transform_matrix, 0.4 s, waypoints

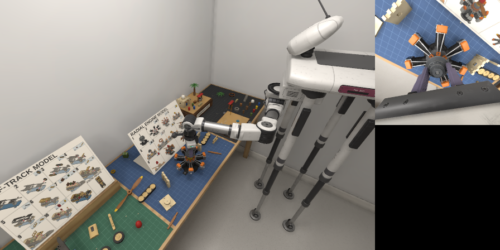R 640 422 142, 1 0 -100, 53 -85 1, 42. Base. Camera 355 1085 965, 31 -70 -65, -92 -38 -3
matrix: 0.847 0.531 0.012 0.640 0.531 -0.848 -0.001 0.422 0.010 0.007 -1.000 0.142; gripper: 0.042
base: 0.000 0.000 0.000

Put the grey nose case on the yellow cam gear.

matrix: 0.847 0.531 0.008 0.639 0.531 -0.847 -0.003 0.421 0.006 0.007 -1.000 0.135; gripper: 0.037
